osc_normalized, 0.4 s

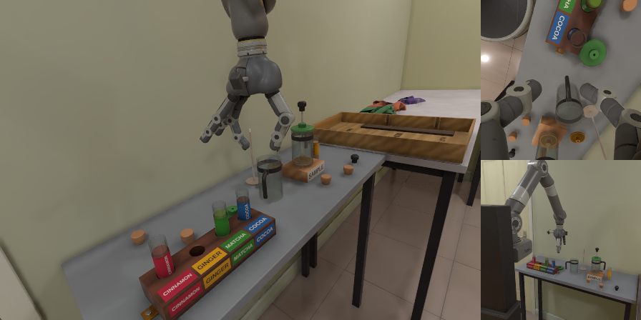R 523 -147 221, 0 1 -100, 99 15 0, 49, tips 0 -37 176, 30 125 157, 0 35 178, -30 125 157. Base. Camera 250 297 382, 56 -75 -36, -82 -56 -10

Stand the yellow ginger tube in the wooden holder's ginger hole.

[-0.077, -0.519, 0.255, -0.003, -0.001, -0.271, 0.35, 0.000, 0.000, 0.000, 0.000, 0.000, 0.000, 0.000, 0.000, 0.000, 0.000, 0.000, 0.000, 0.000, 0.000, 0.000]
